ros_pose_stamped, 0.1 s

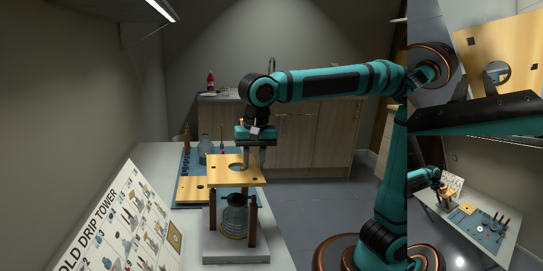R 585 247 233, 0 0 -100, 98 21 0, 31. Camera 586 912 562, 20 -92 -33, -98 -21 -2
pose: {position: {x: 0.5852, y: 0.2467, z: 0.2328}, orientation: {x: 0.628, y: 0.778, z: -0.002, w: 0.001}}
gripper: {position: 0.0308}

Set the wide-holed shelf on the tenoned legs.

pose: {position: {x: 0.5852, y: 0.2670, z: 0.2123}, orientation: {x: 0.628, y: 0.778, z: 0.002, w: -0.001}}
gripper: {position: 0.0108}
